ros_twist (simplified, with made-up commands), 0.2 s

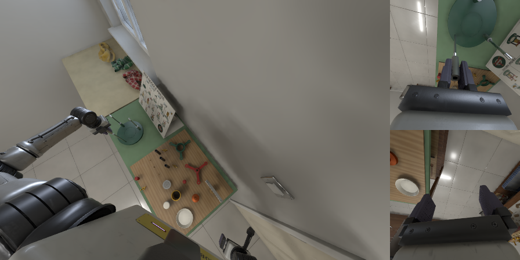R 50 -250 203, 0 0 -100, 0 -100 0, 94. L 228 621 246, -1 0 -100, 92 -40 -1, 17. Base. Head 27 68. Camera 211 26 960, 33 17 -93, 46 -89 0

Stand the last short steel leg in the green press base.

right_twist: {linear: {x: 0.000, y: 0.000, z: 0.000}, angular: {x: 0.00, y: 0.00, z: 0.00}}
right_gripper: {position: 0.094}
left_twist: {linear: {x: -0.001, y: -0.001, z: -0.071}, angular: {x: 0.04, y: -0.03, z: 0.00}}
left_gripper: {position: 0.015}
cmd_vel: {linear: {x: 0.000, y: 0.000}, angular: {z: 0.00}}
head: {pan: 0.00, tilt: 0.00}
